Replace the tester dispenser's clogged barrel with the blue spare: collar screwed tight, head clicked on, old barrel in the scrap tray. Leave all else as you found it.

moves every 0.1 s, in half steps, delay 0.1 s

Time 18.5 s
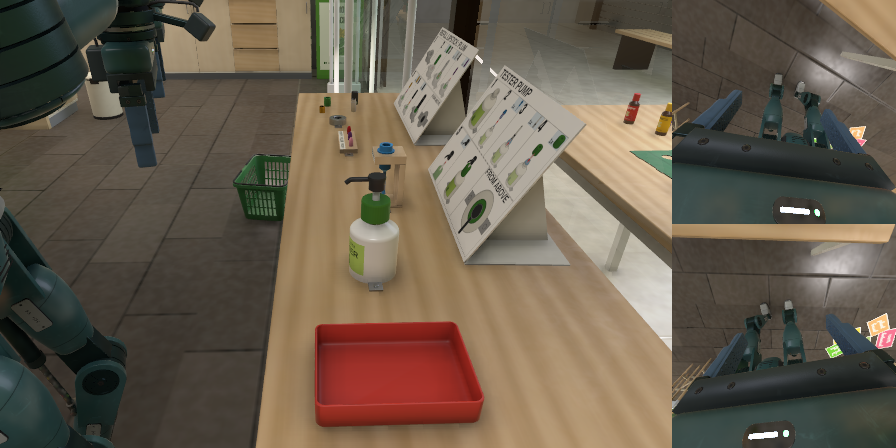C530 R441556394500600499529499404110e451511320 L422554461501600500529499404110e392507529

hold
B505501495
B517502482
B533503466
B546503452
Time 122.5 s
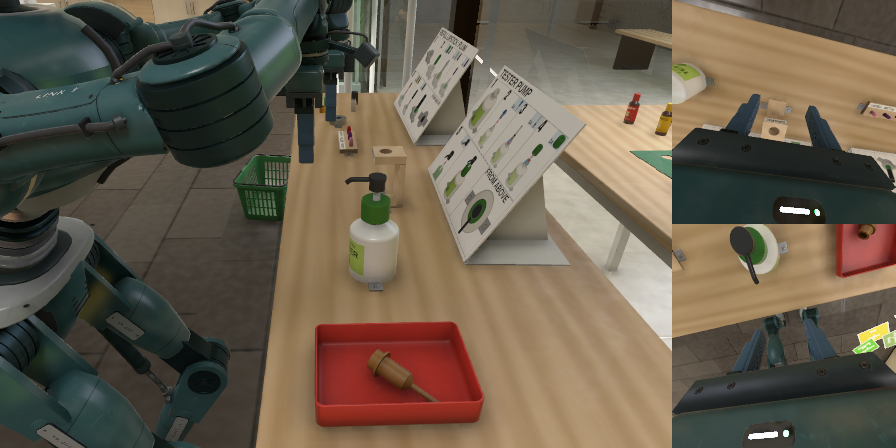C530 R489566415500600500503500400055e475526342 L497574488500600500500500600064e443536536

done
